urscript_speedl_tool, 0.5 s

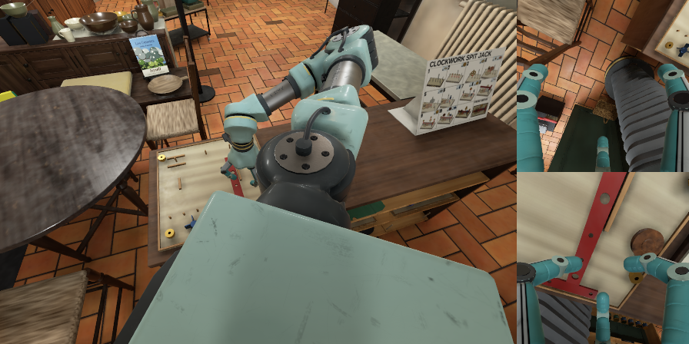R -41 571 411, 0 100 1, 98 -1 18, 58, tips 0 -37 139, 32 19 138, -32 18 138. L -457 283 21, 0 100 0, 32 0 95, 142, tips 0 82 147, 71 -41 147, -71 -41 147. Base. Head -71 53. Camera 658, 0 80 60, 100 0 0

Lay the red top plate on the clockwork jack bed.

speedl(in_tool([-0.018, -0.027, 0.047, 0.01, 0.01, -0.15]), a=5) # right
rq_move(151) # right
set_thumb([0.000, 0.000, 0.000]) # right
set_index([0.000, 0.000, 0.000]) # right
set_middle([0.000, 0.000, 0.000]) # right
speedl(in_tool([0.001, 0.000, 0.000, 0.00, 0.00, 0.00]), a=5) # left
rq_move(0) # left
set_thumb([0.000, 0.000, 0.000]) # left
set_index([0.000, 0.000, 0.000]) # left
set_middle([0.000, 0.000, 0.000]) # left
set_base([0.000, 0.000, 0.000])
set_head([0.00, 0.00])
